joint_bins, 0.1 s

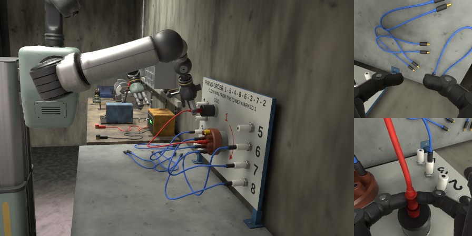R joints 110 14 -98 89 -65 3 83, 616 66 320, 35 29 -89, 1 95 31, 8, tips 0 -15 127, 23 78 145, 0 10 130, -23 78 145. L joints 90 90 -79 111 -81 18 26, 443 427 254, 20 -34 -92, 1 94 -35, 24, tips 0 22 129, 23 -102 129, 0 -20 130, -23 -101 131. Torso joints 820. Base. Camera 175 -1183 602, 28 93 -23, 96 -27 6

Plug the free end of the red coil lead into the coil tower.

128 127 128 126 128 128 127 0 128 128 128 128 128 128 128 128 128 128 128 128 128 128 128 128 128 128 128 49 128 128 128 128 128 128 128 128 128 128 128 128 128 128 128 128
